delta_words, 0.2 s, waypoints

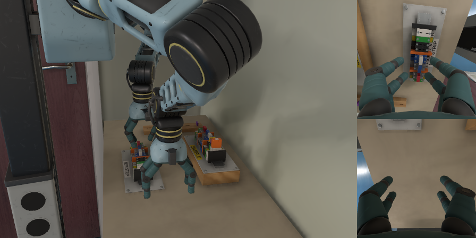R -14 445 636, 0 100 0, 98 0 21, 92, tips 19 -54 131, 19 54 131, -19 54 131, -19 -53 131. L -99 442 878, 0 100 0, -96 0 -30, 49, tips 18 33 131, 19 -32 131, -19 -25 131, -19 25 131. Base. Camera 542, 1 39 92, 100 -3 0

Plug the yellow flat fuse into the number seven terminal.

R right 0 tipaway 1 close 1t500500500i500500500r500500500 L right 26 up 4 away 120 ccw 37 close 30t500486497i500520496m500516495r500484495 B500500500
